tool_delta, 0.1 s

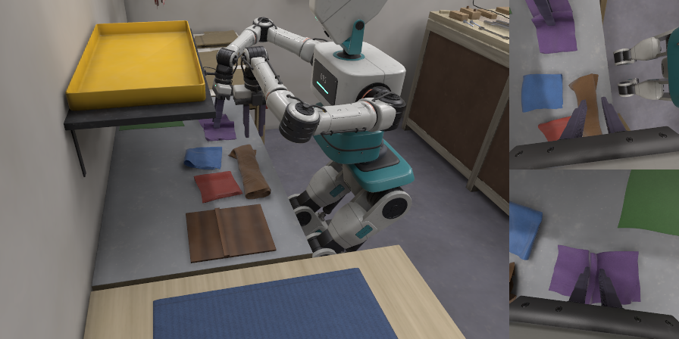R -143 737 1404, -18 97 -15, -25 11 96, 23. L 6 646 1170, 0 100 4, 98 0 20, 36. Base. Camera 756, 1 56 83, 100 -1 0

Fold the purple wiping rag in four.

R500498501500500500494 L500500500 B500500500
